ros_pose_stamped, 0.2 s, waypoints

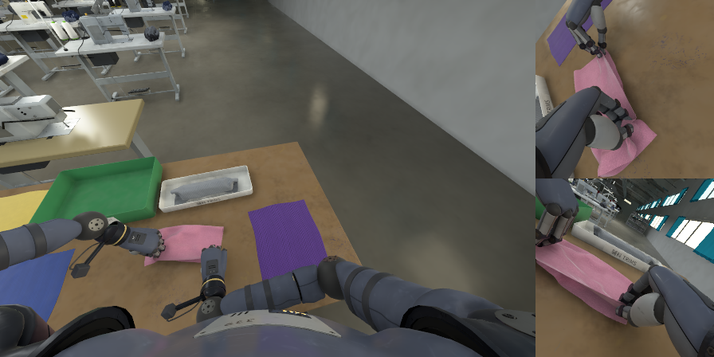R 295 201 25, 38 23 -90, 90 12 41, 0, tips 14 41 125, 20 50 126, 4 47 125, -12 47 122, -28 49 109. L 300 403 34, -1 23 -97, -5 97 23, 0, tips 17 -45 122, 20 -59 126, 4 -55 125, -13 -50 122, -28 -52 109. Base. Head 0 52. Camera 125 0 686, 61 0 -79, 0 -100 0
right_pose: {position: {x: 0.2949, y: 0.2009, z: 0.0253}, orientation: {x: 0.628, y: 0.745, z: 0.214, w: 0.073}}
right_gripper: {position: 0.0000}
right_thumb: {thumb_x: 0.0145, thumb_y: 0.0407, thumb_z: 0.1248}
right_index: {index_x: 0.0196, index_y: 0.0505, index_z: 0.1256}
right_middle: {middle_x: 0.0043, middle_y: 0.0475, middle_z: 0.1248}
right_ring: {ring_x: -0.0123, ring_y: 0.0472, ring_z: 0.1220}
right_little: {little_x: -0.0276, little_y: 0.0486, little_z: 0.1092}
left_pose: {position: {x: 0.3004, y: 0.4034, z: 0.0340}, orientation: {x: 0.023, y: -0.993, z: -0.116, w: 0.004}}
left_gripper: {position: 0.0000}
left_thumb: {thumb_x: 0.0172, thumb_y: -0.0451, thumb_z: 0.1223}
left_index: {index_x: 0.0202, index_y: -0.0591, index_z: 0.1258}
left_middle: {middle_x: 0.0040, middle_y: -0.0545, middle_z: 0.1249}
left_ring: {ring_x: -0.0126, ring_y: -0.0501, ring_z: 0.1217}
left_little: {little_x: -0.0276, little_y: -0.0522, little_z: 0.1095}
base: {forward: 0.0000, left: 0.0000, turn_left: 0.000}
head: {pan: -0.002, tilt: 0.909}

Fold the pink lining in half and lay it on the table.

right_pose: {position: {x: 0.2939, y: 0.2000, z: 0.0230}, orientation: {x: 0.629, y: 0.746, z: 0.207, w: 0.072}}
right_thumb: {thumb_x: 0.0171, thumb_y: 0.0632, thumb_z: 0.1152}
right_index: {index_x: 0.0194, index_y: 0.0373, index_z: 0.1207}
right_middle: {middle_x: 0.0047, middle_y: 0.0422, middle_z: 0.1221}
right_ring: {ring_x: -0.0123, ring_y: 0.0479, ring_z: 0.1220}
right_little: {little_x: -0.0277, little_y: 0.0486, little_z: 0.1092}
left_pose: {position: {x: 0.2995, y: 0.4029, z: 0.0307}, orientation: {x: 0.023, y: -0.995, z: -0.094, w: 0.005}}
left_thumb: {thumb_x: 0.0174, thumb_y: -0.0574, thumb_z: 0.1170}
left_index: {index_x: 0.0199, index_y: -0.0458, index_z: 0.1208}
left_middle: {middle_x: 0.0044, middle_y: -0.0500, middle_z: 0.1228}
left_ring: {ring_x: -0.0126, ring_y: -0.0500, ring_z: 0.1217}
left_little: {little_x: -0.0277, little_y: -0.0522, little_z: 0.1095}
base: {forward: 0.0000, left: 0.0000, turn_left: 0.001}
